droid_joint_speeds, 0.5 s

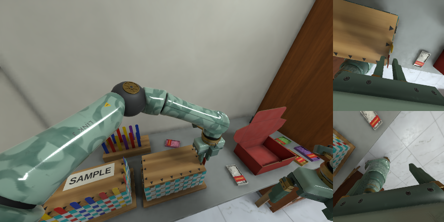R joints 115 68 -109 131 -117 102 -150, 357 -282 1038, 0 0 -100, 0 -100 0, 110. L joints 106 -3 -117 74 131 -79 125, 481 -44 961, 0 0 -100, 53 -85 0, 22. Torso joints 354. Base. Camera 145 26 1410, 80 25 -55, 30 -95 0

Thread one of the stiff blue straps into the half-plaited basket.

[0.01, 0.00, 0.00, 0.00, 0.01, 0.01, 0.00, 0.00, 0.21, 0.24, 0.11, 0.20, 0.15, -0.20, -0.45, 0.80, -0.004, 0.000, 0.000, 0.000]
